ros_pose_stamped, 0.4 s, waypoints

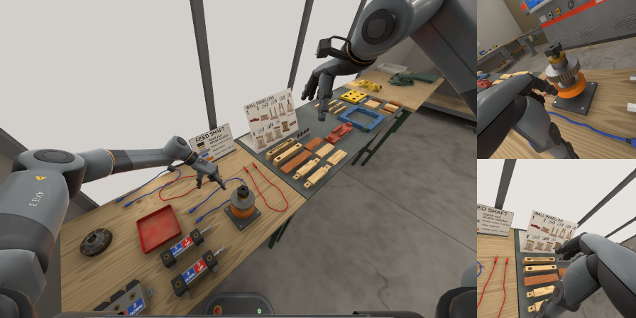R 551 -214 486, 0 0 -100, 100 0 0, 96, tips 17 -13 122, 29 106 123, 6 107 125, -18 107 121. L 536 117 116, -23 -13 -96, 7 99 -15, 71, tips 17 13 122, 29 -105 124, 6 -44 75, -13 -40 67. Base. Camera 131 0 699, 70 0 -71, 0 -100 0
right_pose: {position: {x: 0.5514, y: -0.2141, z: 0.4857}, orientation: {x: -0.707, y: -0.707, z: 0.000, w: 0.000}}
right_gripper: {position: 0.0960}
right_thumb: {thumb_x: 0.0169, thumb_y: -0.0127, thumb_z: 0.1219}
right_index: {index_x: 0.0291, index_y: 0.1060, index_z: 0.1235}
right_middle: {middle_x: 0.0056, middle_y: 0.1070, middle_z: 0.1246}
right_ring: {ring_x: -0.0180, ring_y: 0.1068, ring_z: 0.1211}
left_pose: {position: {x: 0.5362, y: 0.1172, z: 0.1161}, orientation: {x: -0.042, y: -0.990, z: 0.070, w: 0.115}}
left_gripper: {position: 0.0708}
left_thumb: {thumb_x: 0.0169, thumb_y: 0.0129, thumb_z: 0.1219}
left_index: {index_x: 0.0290, index_y: -0.1050, index_z: 0.1235}
left_middle: {middle_x: 0.0056, middle_y: -0.0437, middle_z: 0.0751}
left_ring: {ring_x: -0.0131, ring_y: -0.0403, ring_z: 0.0668}
base: {forward: 0.0000, left: 0.0000, turn_left: 0.000}

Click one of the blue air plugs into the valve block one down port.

right_pose: {position: {x: 0.5513, y: -0.2137, z: 0.4858}, orientation: {x: -0.707, y: -0.707, z: 0.000, w: 0.000}}
left_pose: {position: {x: 0.5064, y: 0.1940, z: 0.1294}, orientation: {x: -0.247, y: -0.950, z: -0.071, w: 0.175}}
left_gripper: {position: 0.0709}
left_thumb: {thumb_x: 0.0168, thumb_y: 0.0126, thumb_z: 0.1220}
left_index: {index_x: 0.0291, index_y: -0.1050, index_z: 0.1235}
left_middle: {middle_x: 0.0056, middle_y: -0.0437, middle_z: 0.0750}
left_ring: {ring_x: -0.0132, ring_y: -0.0403, ring_z: 0.0676}
